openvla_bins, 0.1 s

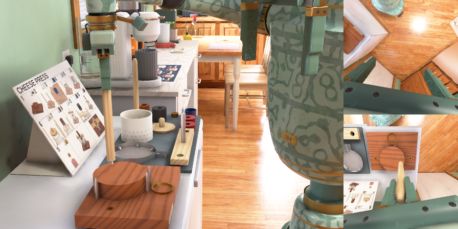R -148 -71 947, 2 95 30, 11 30 -95, 19. L 145 -77 579, 1 95 31, 48 26 -84, 110. Base. Camera 1375, -1 -95 -31

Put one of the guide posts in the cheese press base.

128 144 120 128 123 126 0 128 128 128 128 128 128 255 128 128 128
